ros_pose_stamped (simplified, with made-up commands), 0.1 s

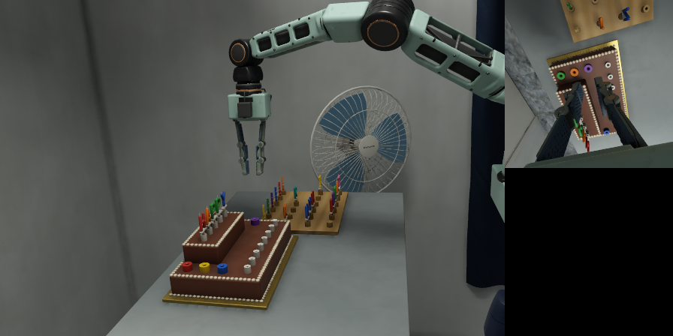R 662 -32 210, 1 8 -100, -100 -1 -1, 24. Base. Camera 302 1108 539, 29 -92 -27, -96 -28 -8
pose: {position: {x: 0.6620, y: -0.0317, z: 0.2096}, orientation: {x: -0.710, y: 0.703, z: 0.024, w: 0.034}}
gripper: {position: 0.0240}
base: {forward: 0.0000, left: 0.0000, turn_left: 0.000}

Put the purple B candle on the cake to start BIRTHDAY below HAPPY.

pose: {position: {x: 0.6300, y: -0.0688, z: 0.1926}, orientation: {x: -0.710, y: 0.704, z: 0.020, w: 0.025}}
